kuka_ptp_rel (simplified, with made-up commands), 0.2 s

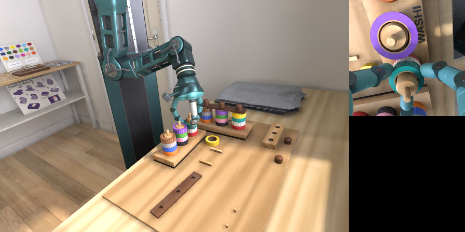R joints -51 -16 127 -32 -86 -130, 274 146 81, 0 0 -100, -100 7 0, 41, tips 0 -29 152, 25 14 152, -25 14 152. Torso joints 724. Base. Camera 893 -65 436, -87 22 -45, 29 95 -10

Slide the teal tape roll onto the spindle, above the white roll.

PTP_REL {A1 -0.18, A2 0.04, A3 -0.21, A4 -0.08, A5 0.05, A6 0.23}
GRIP(41.9)
SET_thumb({thumb_x 0.0, thumb_y -7.2, thumb_z 2.0})
SET_index({index_x 8.1, index_y 5.1, index_z 3.0})
SET_middle({middle_x -8.1, middle_y 5.1, middle_z 3.0})
